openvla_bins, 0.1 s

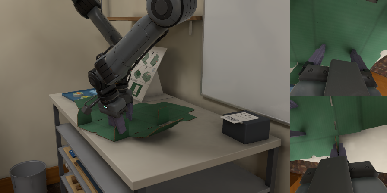R -86 113 1066, 24 85 47, 72 17 -67, 7. L -99 95 1240, 1 97 26, -70 19 -69, 84. Base. Camera 422, -1 -97 -25

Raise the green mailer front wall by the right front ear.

130 126 130 120 126 135 11 128 128 128 128 128 128 228 128 128 128
